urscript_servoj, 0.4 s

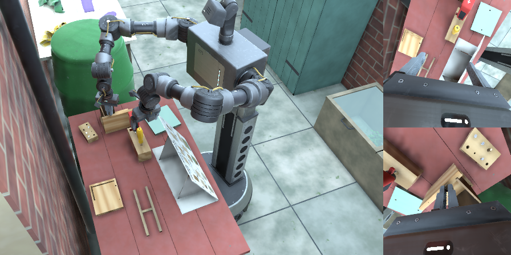R joints 92 39 -113 97 -68 -1 100, 524 -311 151, 1 1 -100, 73 -69 0, 6. L joints 116 15 -104 103 -61 23 -86, 499 32 378, 0 -26 -97, -100 0 0, 101. Torso joints 840. Base. Camera 990 997 1576, -40 -52 -75, -81 58 4
servoj([1.6036, 0.6864, -1.9714, 1.6882, -1.1828, -0.0204, 1.7522]) # right
rq_move(241) # right
servoj([2.0282, 0.2634, -1.8221, 1.7938, -1.0654, 0.3970, -1.5084]) # left
rq_move(22) # left
set_torso([0.840])
set_base([0.000, 0.000, 0.0000])

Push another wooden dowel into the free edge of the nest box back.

servoj([1.5890, 0.6837, -1.9742, 1.6731, -1.1721, -0.0258, 1.7408]) # right
rq_move(255) # right
servoj([2.0275, 0.2610, -1.8235, 1.7879, -1.0656, 0.3992, -1.5118]) # left
set_base([0.000, 0.000, 0.0005])
